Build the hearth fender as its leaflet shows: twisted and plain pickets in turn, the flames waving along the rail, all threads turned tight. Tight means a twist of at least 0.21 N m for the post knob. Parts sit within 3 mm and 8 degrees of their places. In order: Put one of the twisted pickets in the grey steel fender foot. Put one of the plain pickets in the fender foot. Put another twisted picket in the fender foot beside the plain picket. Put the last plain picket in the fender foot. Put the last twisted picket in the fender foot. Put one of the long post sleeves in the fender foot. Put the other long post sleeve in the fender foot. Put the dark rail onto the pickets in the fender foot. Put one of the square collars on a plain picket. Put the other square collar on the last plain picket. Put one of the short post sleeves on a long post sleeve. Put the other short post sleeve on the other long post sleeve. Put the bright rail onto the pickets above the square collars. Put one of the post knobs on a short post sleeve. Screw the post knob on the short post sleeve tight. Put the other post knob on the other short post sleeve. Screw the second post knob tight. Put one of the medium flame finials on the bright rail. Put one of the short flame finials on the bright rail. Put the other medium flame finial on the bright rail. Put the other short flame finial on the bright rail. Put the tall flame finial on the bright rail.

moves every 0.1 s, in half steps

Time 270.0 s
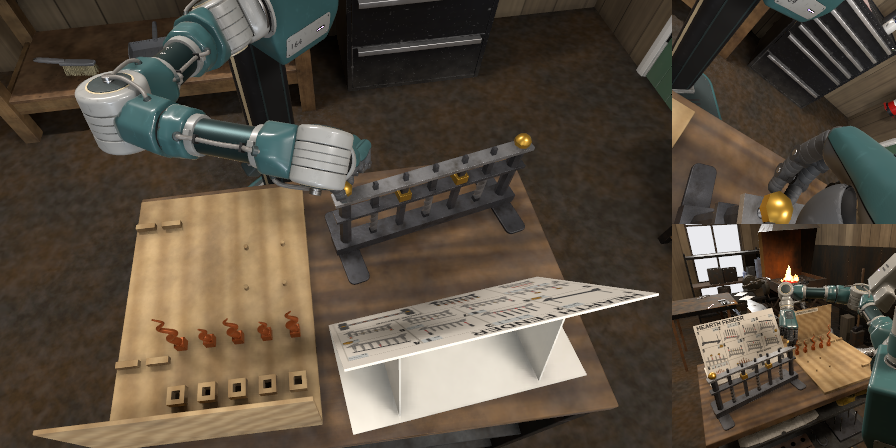C558 R498655364515599497509502600021t515526624i524563625m506562625r489543556l478541551e418613372

hold
R500500500
hold
hold
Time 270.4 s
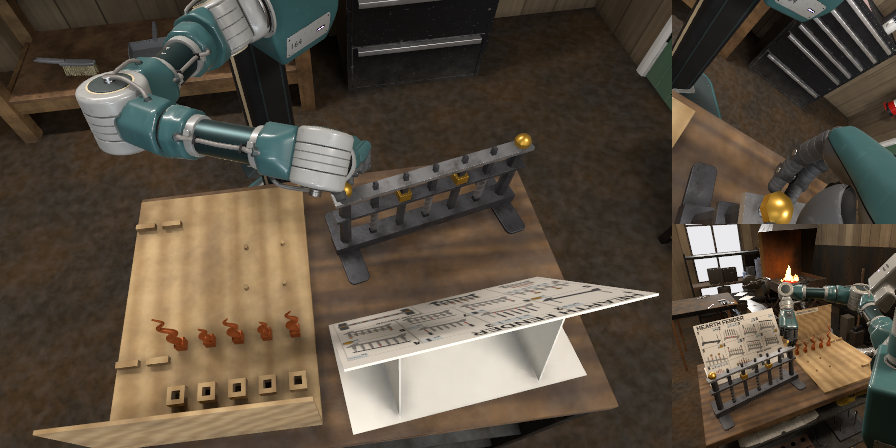C558 R498655364515599497509501600021t515526624i524563625m506562625r489543556l478541551e419613372

R502500501
R502500504
hold
R501500506
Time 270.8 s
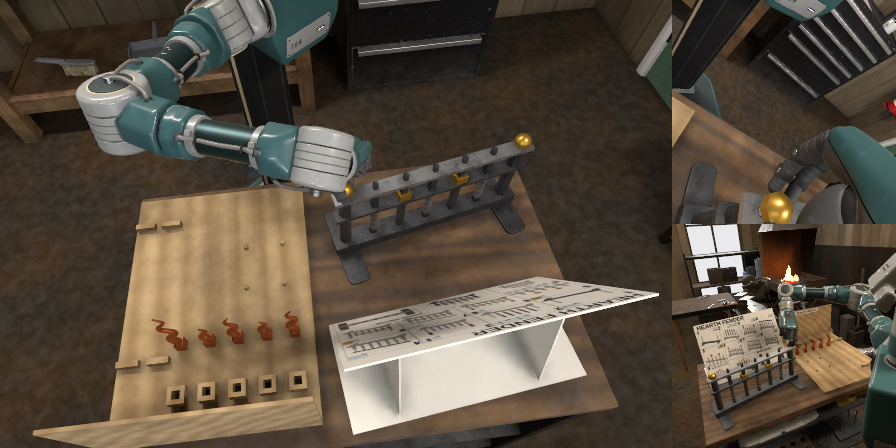C558 R498655364515599497509501600021t515526624i524563625m506562625r489543556l478541551e419613372

hold
R496500505
hold
hold
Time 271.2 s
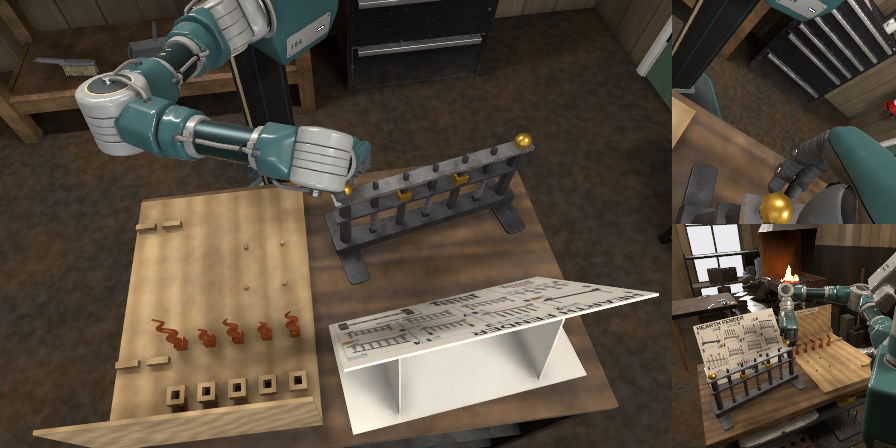C558 R497656364515599497509502600021t514526624i524563625m506562625r489543556l478541551e418614372

R499498502
R502498501
hold
R500498503
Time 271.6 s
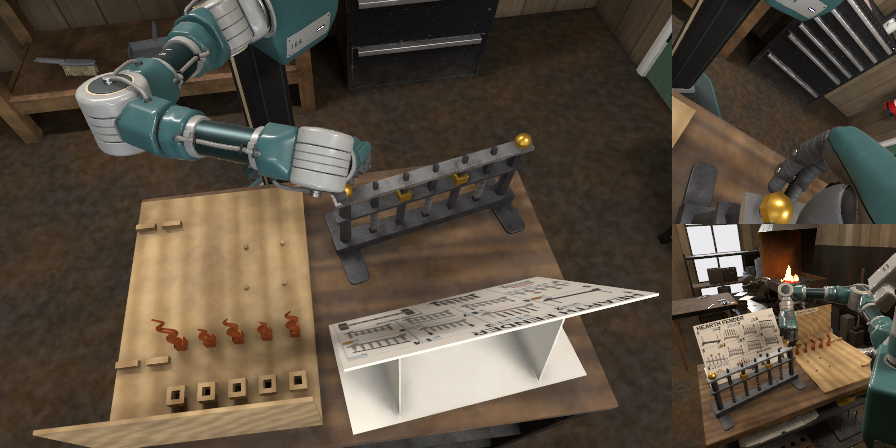C558 R498656364515599497509501600021t514526624i524563625m506562625r489543556l478541551e418614371

hold
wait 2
Rt502517496i498493498
R500500503502502501500
R500506503503504502500
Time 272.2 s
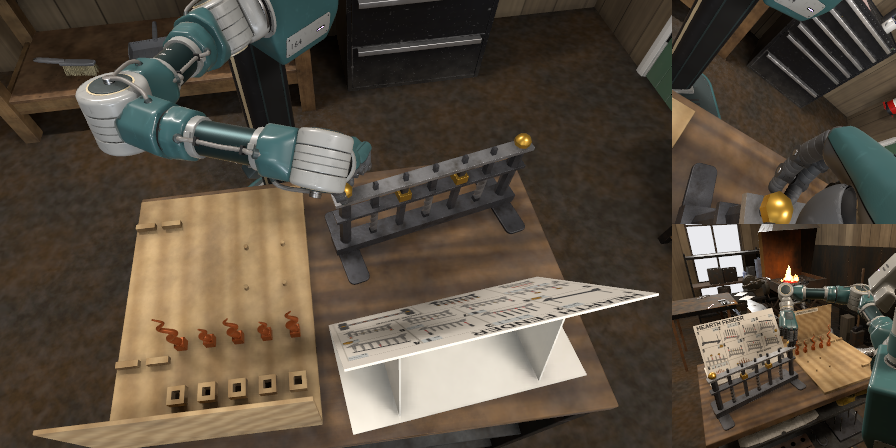C558 R498656364514599498510501600021t515526624i523563625m506562625r489543556l478541551e418614371

R500508503502502504500
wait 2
R500502503t501509498i500496499m500495498
Rt500501500i500500501m500500501
Rt500499500i500501500m500501500
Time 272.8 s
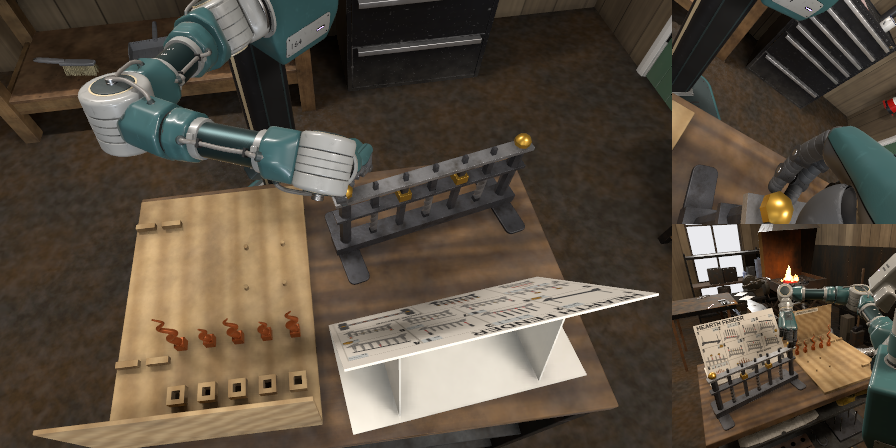C558 R498657364513599499510500599023t515525624i524564626m505563625r489543556l478541551e419614371

Rt500499500i499502500m500502500
Rt500498499i500502499m500502499
Rt500497500i500503500m500503500
Rt500496500i500506500m500508500r500498503l500499501
